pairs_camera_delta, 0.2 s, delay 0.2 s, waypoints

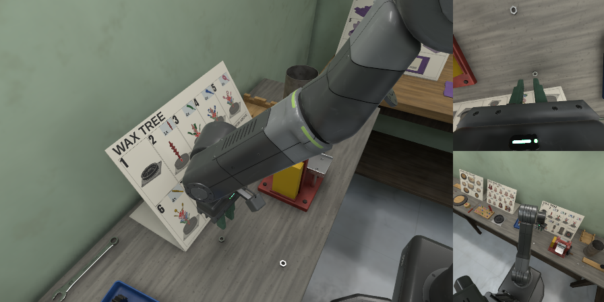R -2 155 637, 6 71 70, -62 57 -54, 20. Camera 626, -5 -72 -69

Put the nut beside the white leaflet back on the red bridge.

position x=-12 y=+42 z=+22 rotation rx=-0.7 ry=-4.3 rz=-3.5
